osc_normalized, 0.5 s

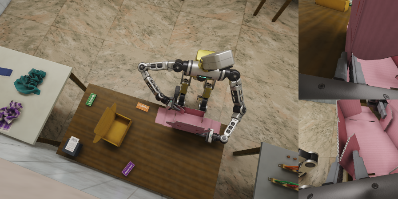R 348 -141 823, 20 88 -44, 94 -4 34, 20. L 526 47 825, -7 -97 -24, -100 8 -1, 6. Base. Camera 843 -202 2440, -31 -13 -94, -22 97 -6

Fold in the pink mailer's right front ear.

[0.012, 0.015, -0.004, 0.000, 0.000, 0.000, 0.63, 0.000, 0.000, 0.000, 0.000, 0.000, 0.000, 0.93, 0.000, 0.000, 0.000]
